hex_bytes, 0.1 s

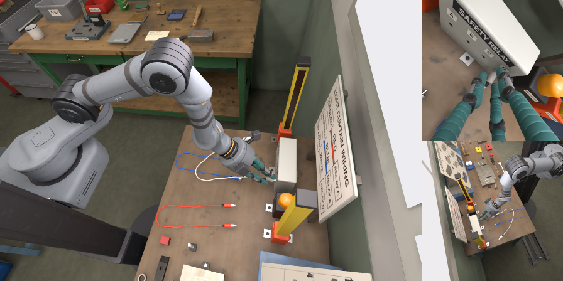R 106 727 303, 61 78 -15, 76 -63 -18, 24. Base. Camera 794, -11 83 54, 99 13 0

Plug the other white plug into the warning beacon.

7FF7ED7BF800800800BEF800800800
